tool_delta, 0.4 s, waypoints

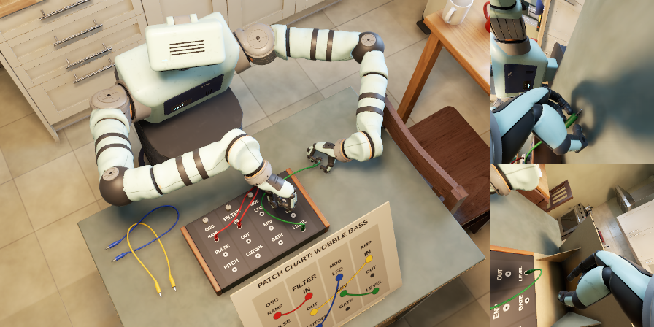R 64 1207 484, 2 96 -28, 93 -12 -35, 12, tips 12 22 104, 13 57 106, 5 36 62. L 178 1412 694, -30 90 -31, 71 0 -70, 12, tips 14 -22 90, 14 -57 92, 6 -36 62. Base. Camera 1414, -2 89 45, 100 2 0

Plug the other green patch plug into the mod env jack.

R500500500500500500499t500500500i500500500m500501500 L500500500500500500492t500495500i501505500m500499499 B500500500
